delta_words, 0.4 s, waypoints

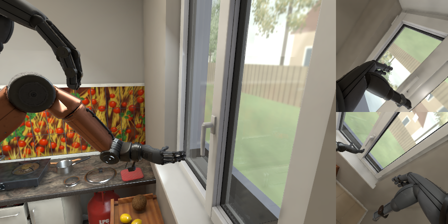R -171 28 247, 0 100 0, 97 0 26, 81, tips 13 -10 103, 18 89 104, 3 90 105, -11 90 102. L 27 320 631, 83 0 56, -56 1 83, 81, tips 13 10 103, 17 -85 106, 3 -90 105, -11 -90 102. Camera 1800, 0 26 97, 100 -2 0

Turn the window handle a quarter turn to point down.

done
